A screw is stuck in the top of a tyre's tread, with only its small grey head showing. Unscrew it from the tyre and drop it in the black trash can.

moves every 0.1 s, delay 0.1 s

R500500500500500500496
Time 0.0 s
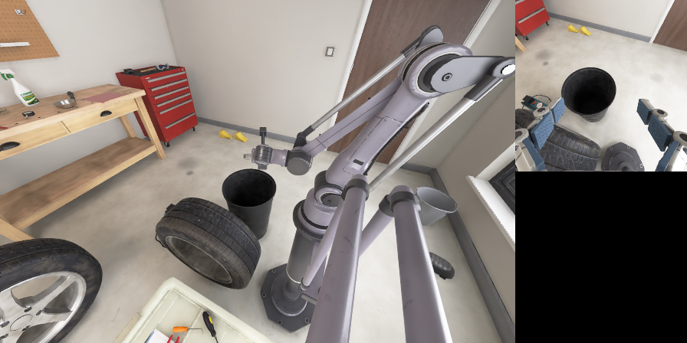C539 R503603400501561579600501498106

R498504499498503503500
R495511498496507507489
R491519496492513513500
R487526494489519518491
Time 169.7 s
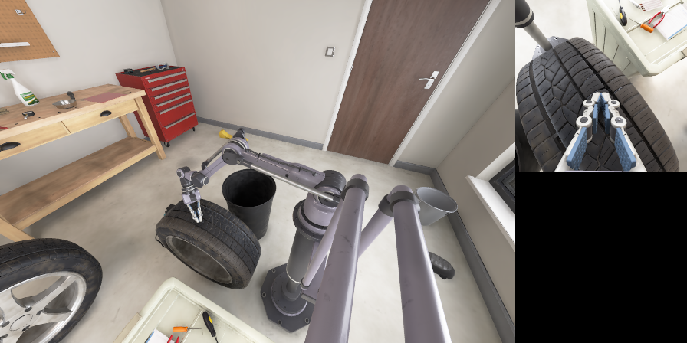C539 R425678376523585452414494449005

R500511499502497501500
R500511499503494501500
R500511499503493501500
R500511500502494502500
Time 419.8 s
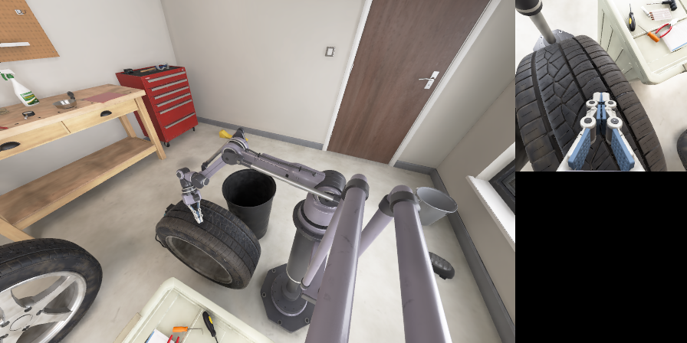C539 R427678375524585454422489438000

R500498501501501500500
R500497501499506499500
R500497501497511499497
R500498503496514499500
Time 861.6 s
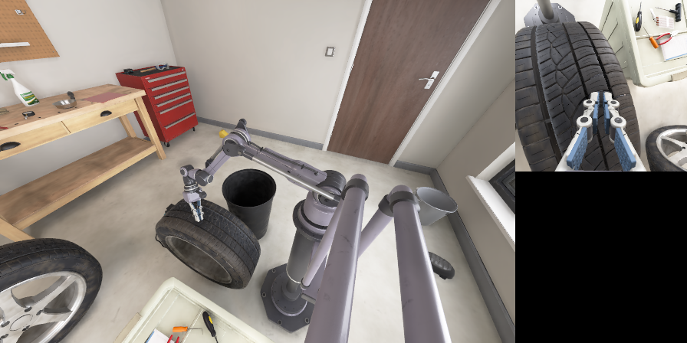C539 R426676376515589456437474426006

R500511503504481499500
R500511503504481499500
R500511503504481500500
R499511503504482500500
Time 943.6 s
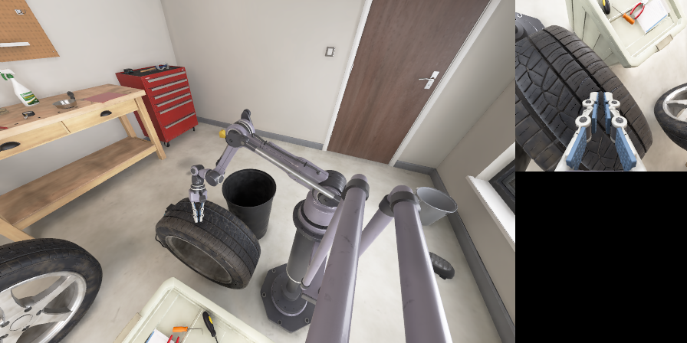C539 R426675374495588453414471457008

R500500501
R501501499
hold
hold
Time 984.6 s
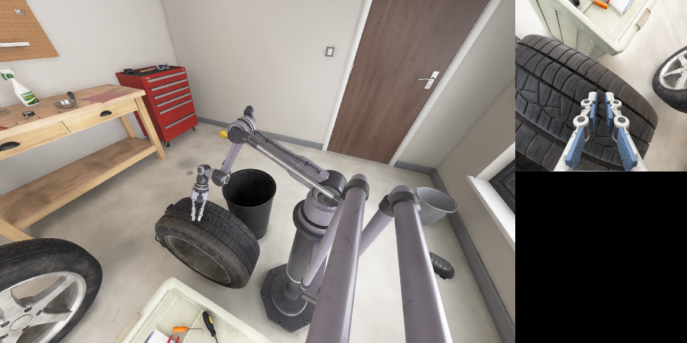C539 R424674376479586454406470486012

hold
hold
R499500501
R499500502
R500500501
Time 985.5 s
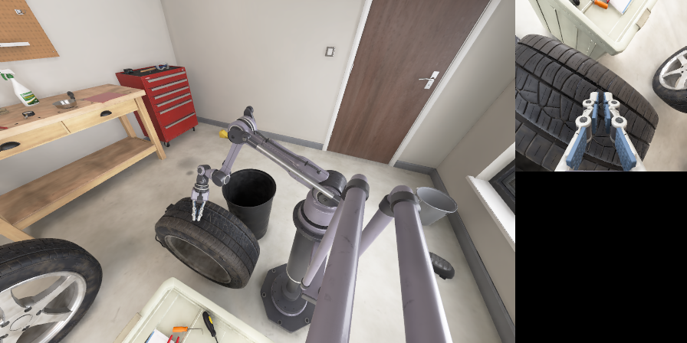C539 R424675376479586454406470486008

hold
R499499502
R498499503
R500500501
R501500499
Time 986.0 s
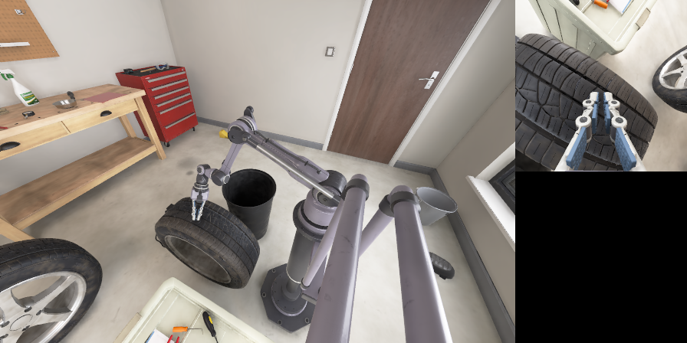C539 R424674376479586454406470486008

R501500499
hold
hold
R499500501
hold
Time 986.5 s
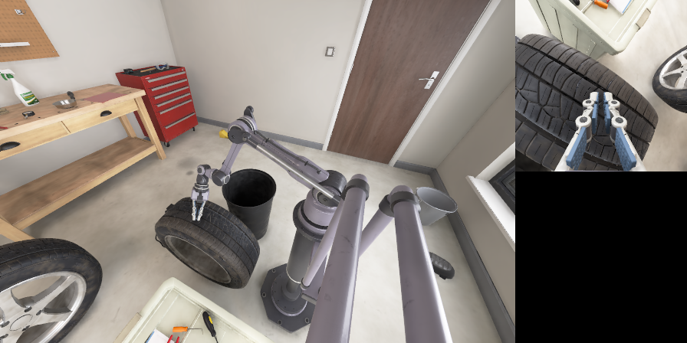C539 R424674376479586454406470486008

hold
R501500499
hold
R500500499
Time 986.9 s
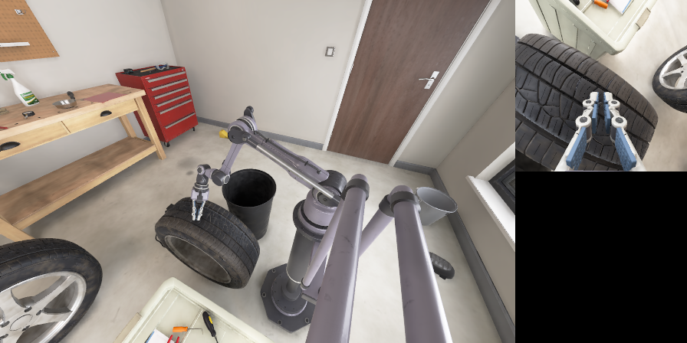C539 R424674376479586454406470486008

hold
hold
R500501500
R500502500
R500502500
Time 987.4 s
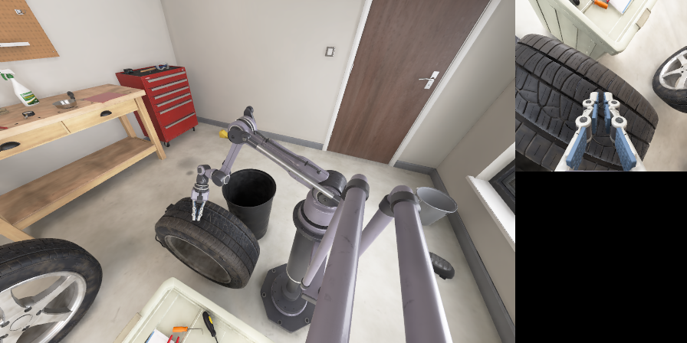C539 R424675376479586454406470486008

R500502500
R500503501
R501504501
R501504501
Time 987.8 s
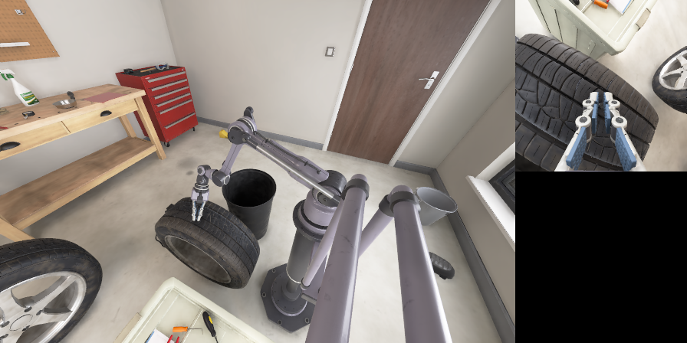C539 R424675376479586453406469486008

R501505502
hold
hold
R501501501
R500497500
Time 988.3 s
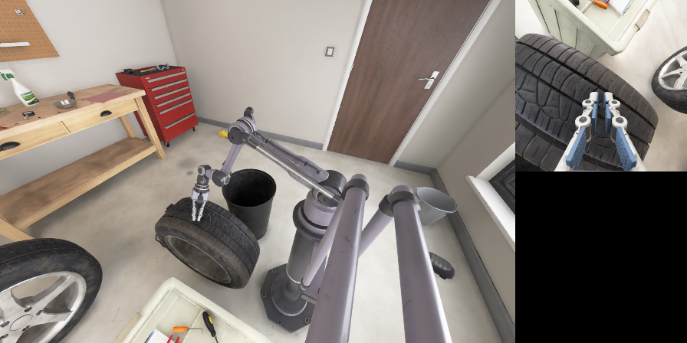C539 R424675376478586453406469486008

R500497501
R499499502
R500501500
R501501498
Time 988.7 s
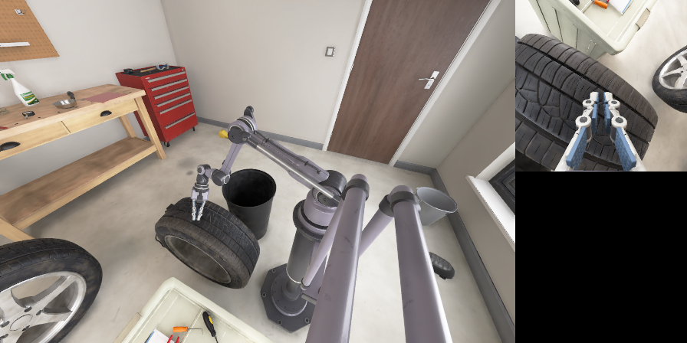C539 R424674376479586454406469486008

hold
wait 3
R500501500
hold
R500502500
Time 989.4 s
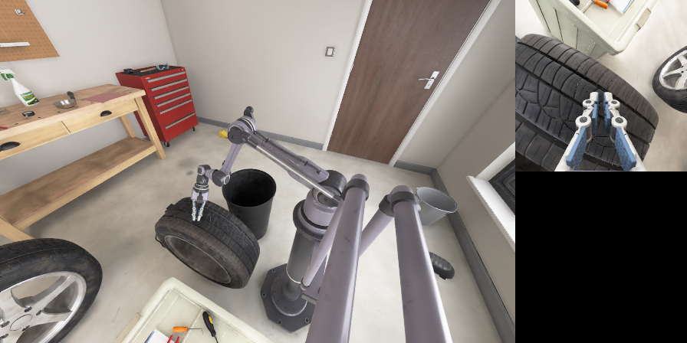C539 R424675376479586454406470486008

R500503501
R501504501
R501504501
R501505502
hold
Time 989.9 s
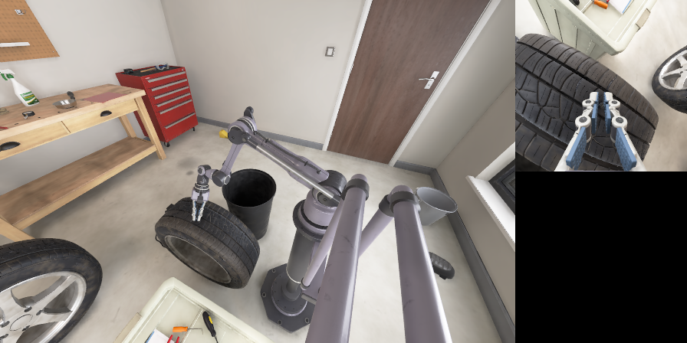C539 R424675376478586453406469486008

hold
R501506501
R501506501501500499492
R500508501
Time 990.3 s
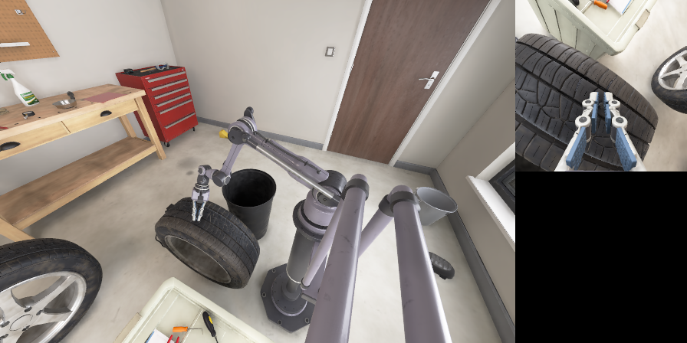C539 R424675376478585453406468486008

R500510502
hold
hold
hold
R501511501502493498500
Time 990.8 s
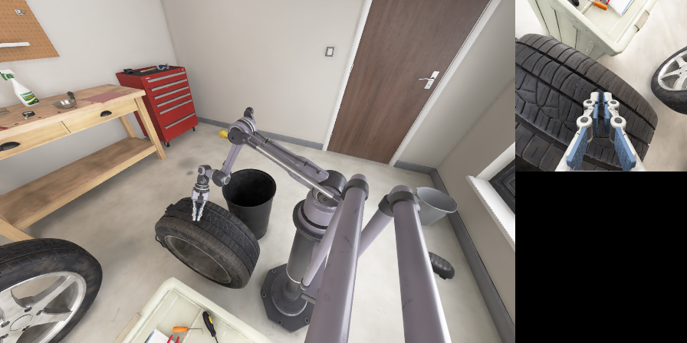C539 R424675376478585452406468486006

R501511501503485498500
R501511501504481497500
R501511501504481497500
R501511502504481497500
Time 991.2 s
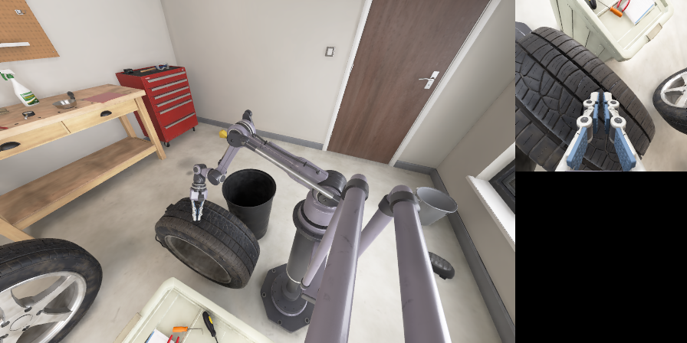C539 R424675376490586451411470466005

R500511502503483498500
R500511501503489498500
hold
hold
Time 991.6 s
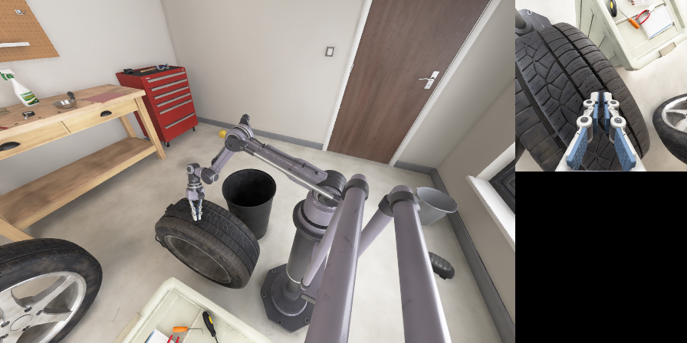C539 R424675377501587451419472448005

R501511501503492499500
R501510501503484499500
R501510501504481498500
R501510501504481498500
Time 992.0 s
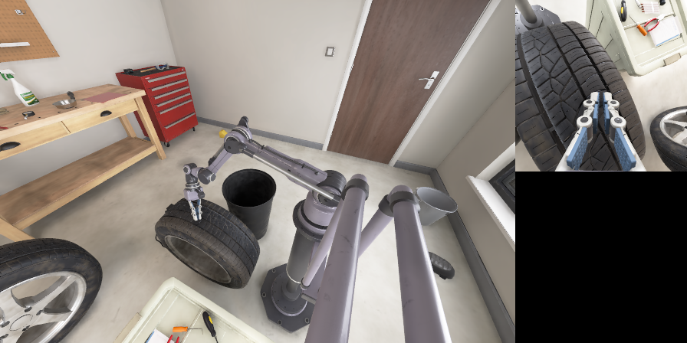C539 R424675377508588453428473436005

R501510502504481499500
R500510502503483499500
R500510501503489499500
hold
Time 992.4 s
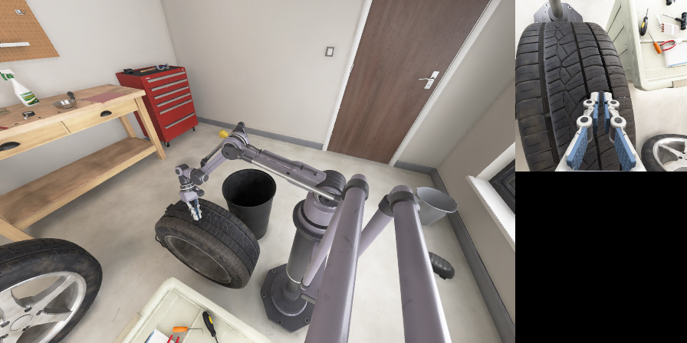C539 R424675377520589459446475419006

hold
R501511501503492500500
R501511502503484499500
R500511502504481499500
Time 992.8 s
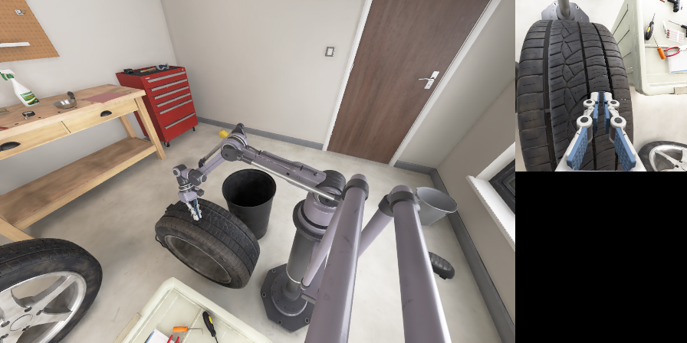C539 R424675377524589462454476414006

R500511502504481499500
R500511502504481499500
R500511502504483500500
R500511502503489500500
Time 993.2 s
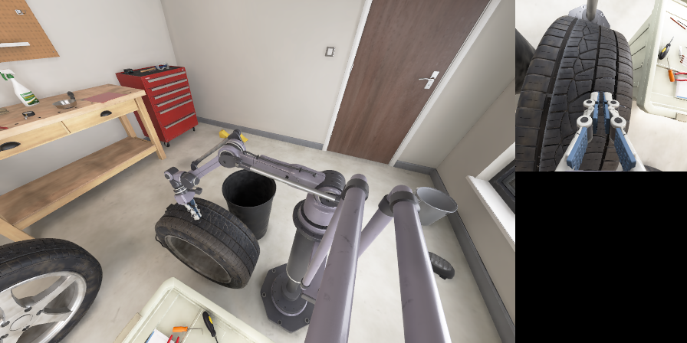C539 R424675378534590471476479405006

hold
hold
R500511502503492501500
R500511502503484501500
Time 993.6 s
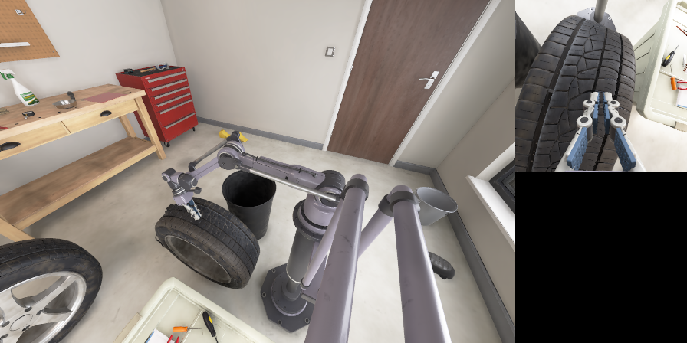C539 R424675378537590476487480403006

R500511502503481501500
R499511502504481501500
R499511502504481500500
R499511502503483500500
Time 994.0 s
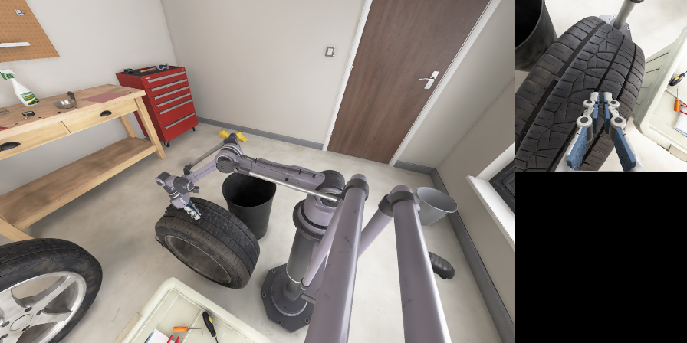C539 R423675378541590488510482402006

R499511502502489501500
hold
R500511502
hold
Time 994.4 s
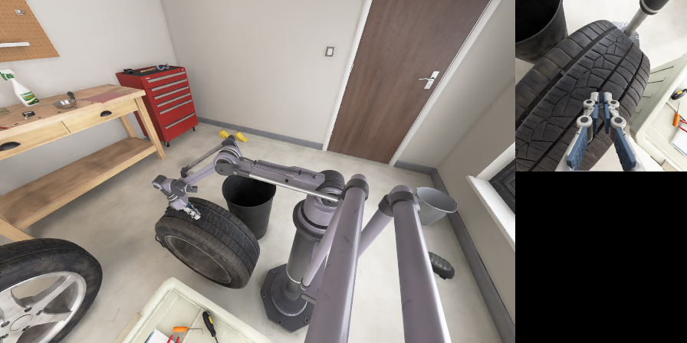C539 R423675378544590496526483405006

R500511502502498502500
R499511501502492501500
R499511501503485501500
R499511501503481501500
R499511501503481501500
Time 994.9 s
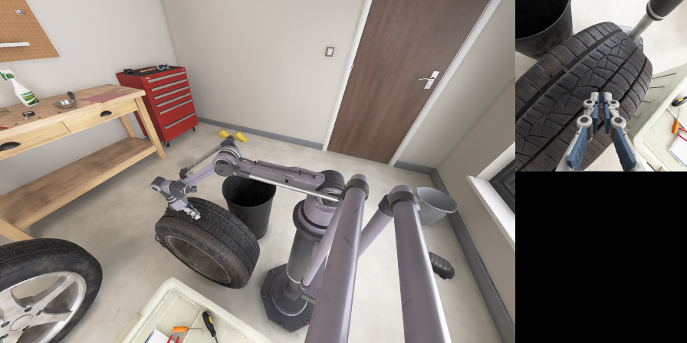C539 R423675378544590502536484408006

R499511501502481501500
R499511501502482501500
R499511501502488501500
hold
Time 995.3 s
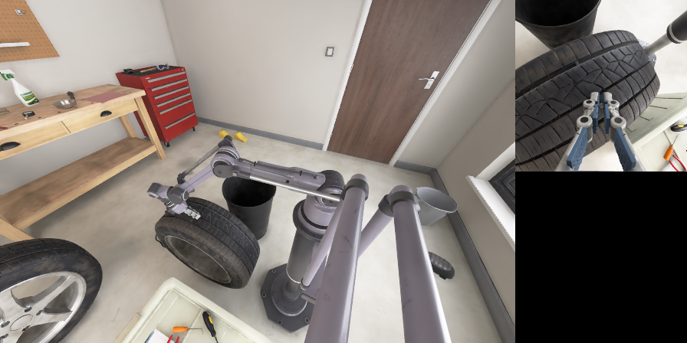C539 R422675378542589516560486421006

hold
R499511501501491501500
R499511501502484501500
R498511500502481501500
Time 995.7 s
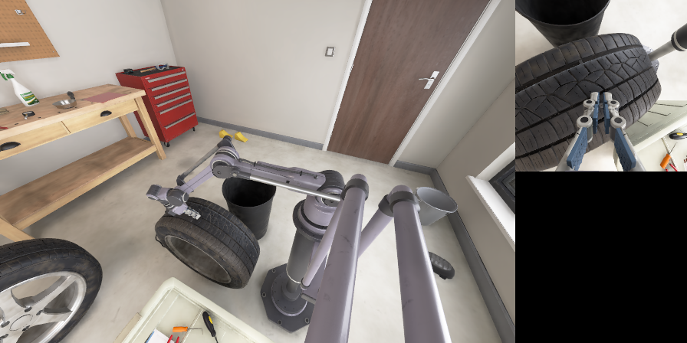C539 R422675378541589520566486426006

R498511501502481501500
R498511501502480501500
R499511501501481501500
R499511501501488501500
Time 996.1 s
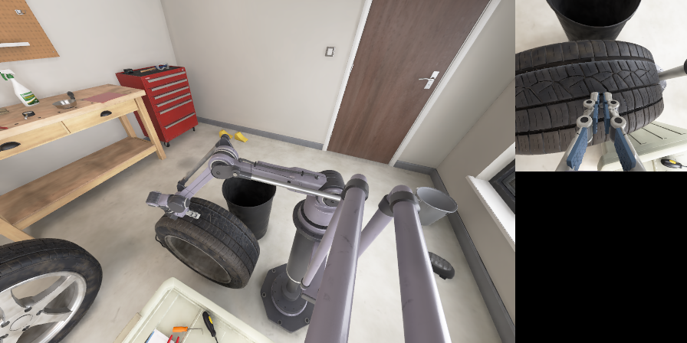C539 R422675378536588532581487443006

hold
hold
R499511500500492501500
R498511500501484501500
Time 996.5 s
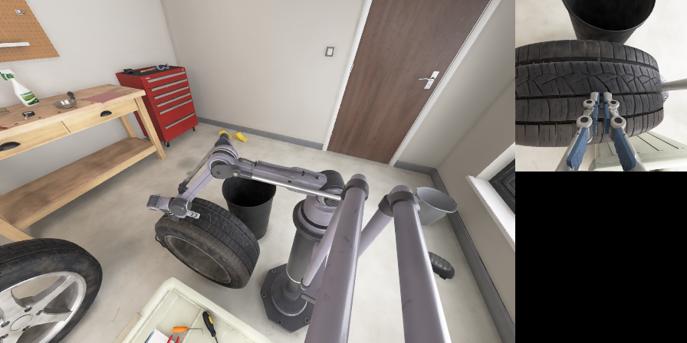C539 R422675378532587538588488455006

R498511499501481501500
R498511499500480501500
R498511499500480501500
R498511499500482500500
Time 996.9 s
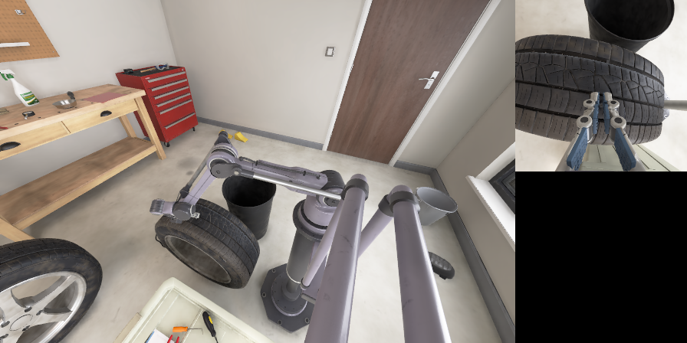C539 R421675378522586547597487478006

R499511500500488500500
R499511500499495501500
hold
hold
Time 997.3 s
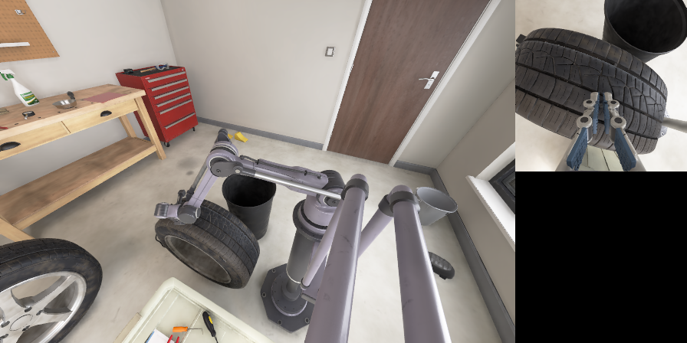C539 R421675378514584552599487495006

R499511499499492501500
R498511499500484501500
R498511498500481501500
R498511498500480500500
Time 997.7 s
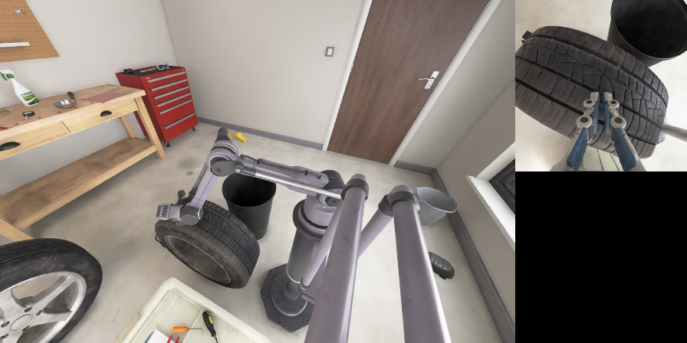C539 R421675377509584554599486505006

R499511499500480500500
R500511500499483500500
R501511501499490499500
hold
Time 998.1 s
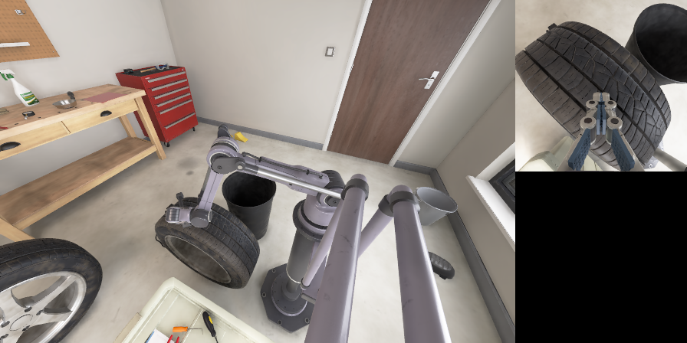C539 R420675376493583556593486533000

hold
R501506501498500500510
R501502499498500500507
R500499499
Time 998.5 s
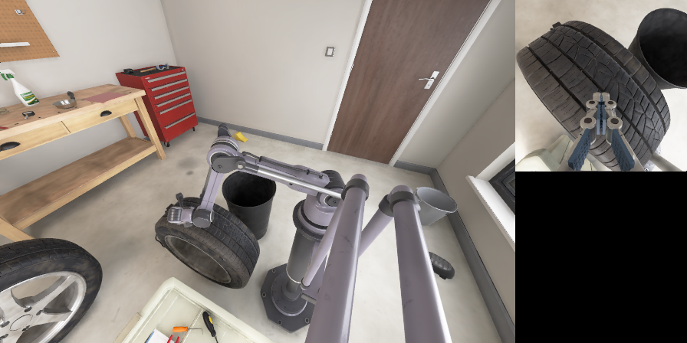C539 R420675376491583556592486536000

R500497498499501500500
R503496499499505500500
R507496500499509500500
R509499500499511500500
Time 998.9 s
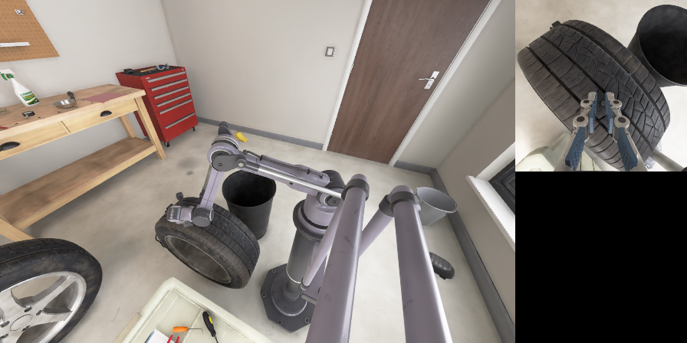C539 R421674376492583555593486534013

R509501500499511500500
R505502500
R502503500500502500500
hold
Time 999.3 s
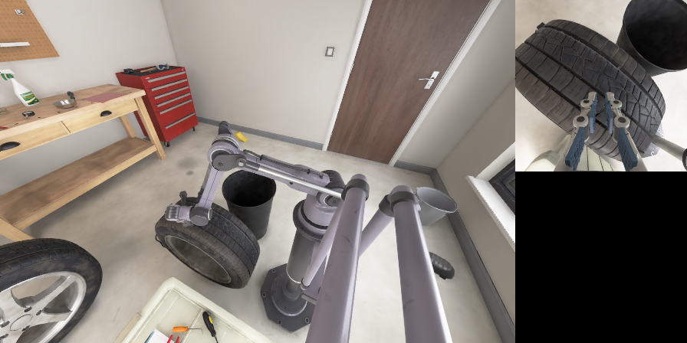C539 R424674376501584554597487520013

hold
R499499499
R499498499500501500500
R499497499499506500500
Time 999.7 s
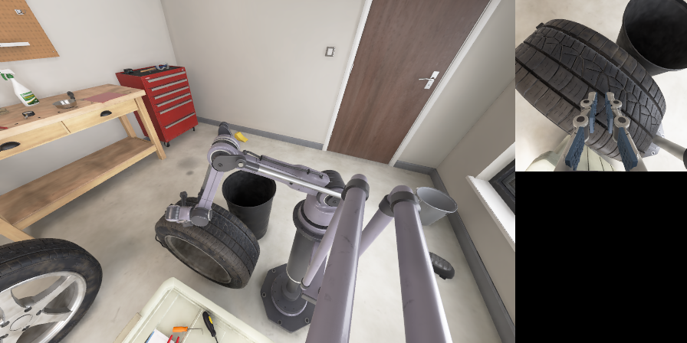C539 R424674376501584554597487520013

R499497499499512501500
R499498499498520501500
R498500499497527501500
R497500500497531501500
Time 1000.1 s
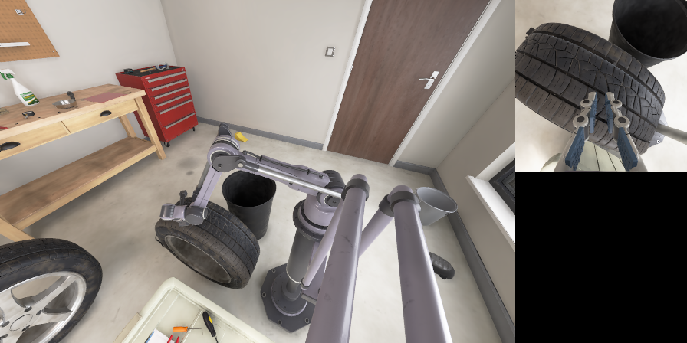C539 R424673375510585551599488502013

R497500501497533501500
R498500501497534501500
R498500501497534502500
R498501501497534502500
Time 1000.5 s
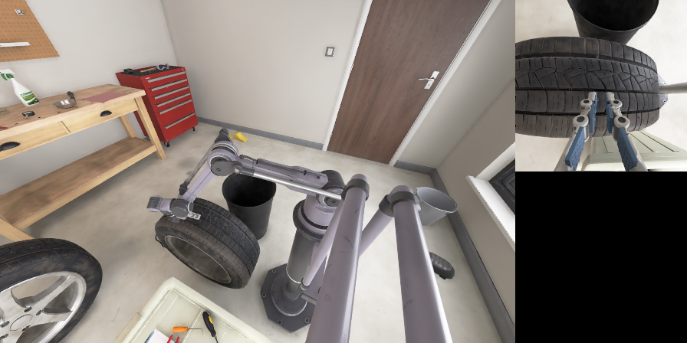C539 R423673375531587537588488454013

R498501502496534501500
R499500502496534502500
R500500502497534502500
R500500502497534501500
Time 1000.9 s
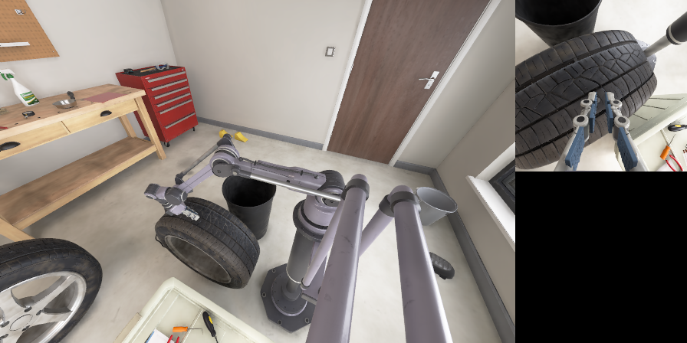C539 R422673376542590513554486417013

R500500502497533502500
R501500502497533502500
R501501502496534502500
R501500502496534502500
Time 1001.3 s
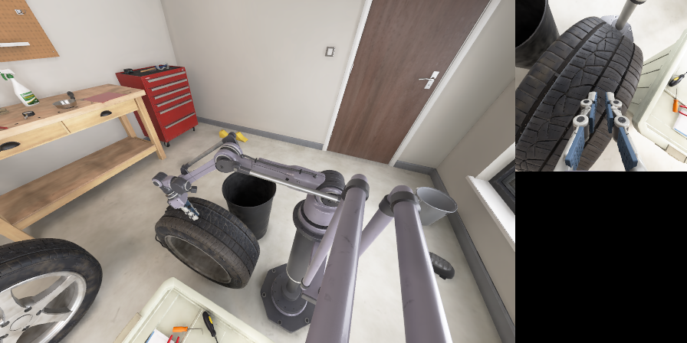C539 R422673377540591487507483402013

R502500501497534501500
R502500501497534501500
R502500501496534502500
R502500500496534502500
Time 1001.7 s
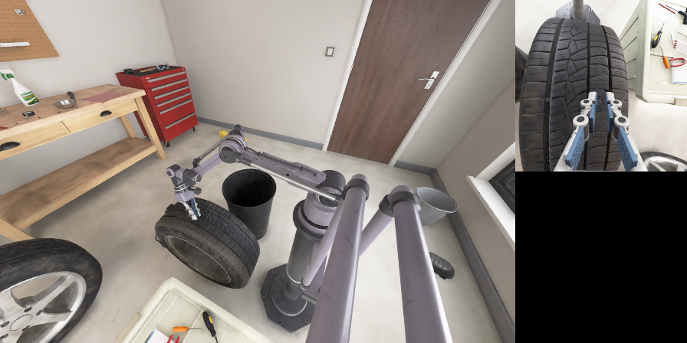C539 R423673377526590465457478412013

R503500499497534501500
R503500499497534501500
R502500499497534502500
R502500498497534502500
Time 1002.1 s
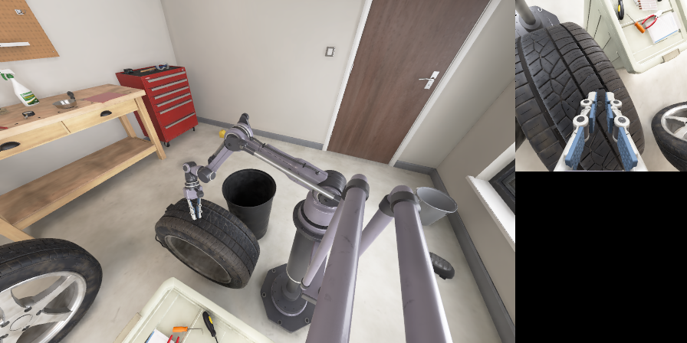C539 R424673377505589454423474441013

R502500498497533501500
R501500498497530501500
R501500498497527502500
R501501498498520501500
